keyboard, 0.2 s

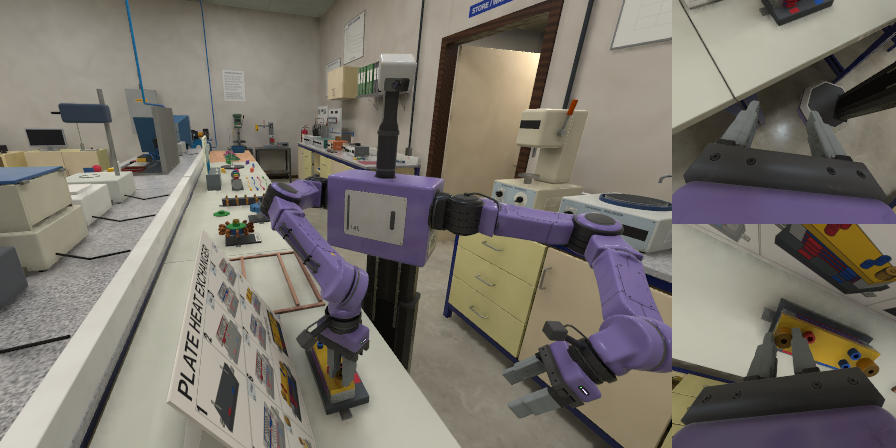R 21 494 489, 0 100 0, -79 0 61, 24. L 343 473 432, -63 74 23, 35 1 94, 67. Base. Camera 1505, 1 33 94, 100 -2 0

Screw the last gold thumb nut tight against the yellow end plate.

R> s1 z10
